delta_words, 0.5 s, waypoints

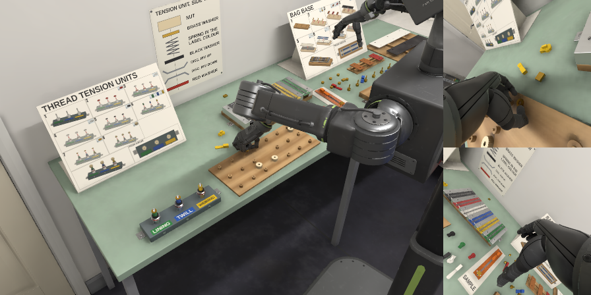R 419 642 1304, 0 100 0, -72 0 69, 81, tips 13 -10 103, 18 89 104, 3 90 105, -11 90 102, -24 88 86. L 49 922 1050, 0 100 0, 99 0 14, 13, tips 14 -21 91, 15 -58 92, 5 -36 62, -8 -34 55, -18 -33 50. Base. Camera 933, -3 65 76, 100 4 0

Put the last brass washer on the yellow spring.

R right 0 L down 5 tipaway 0 close 6t500495500i500505500m500500500r500500500l500500500 B500500500
